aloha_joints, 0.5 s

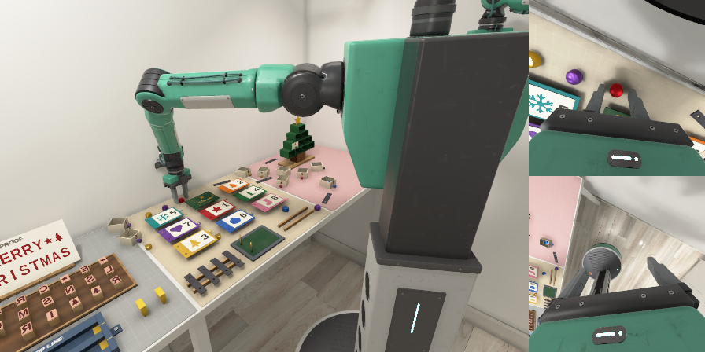R joints 129 58 -108 112 -66 98 -128, 492 -302 1245, 0 0 -100, 0 -100 0, 110. L joints 5 93 -55 74 111 -44 44, 304 789 788, -1 1 -100, 94 -35 -2, 44. Torso joints 699. Base. Camera -631 201 1366, 88 20 -43, 20 -98 -6
[0.081, 1.615, -0.960, 1.290, 1.929, -0.760, 0.762, 0.40, 2.251, 1.018, -1.879, 1.952, -1.145, 1.703, -2.234, 1.00, 0.699, 0.000, 0.000, 0.000]

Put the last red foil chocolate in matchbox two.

[0.082, 1.613, -0.959, 1.285, 1.930, -0.764, 0.749, 0.21, 2.251, 1.018, -1.879, 1.952, -1.145, 1.702, -2.234, 1.00, 0.699, 0.000, 0.000, 0.000]
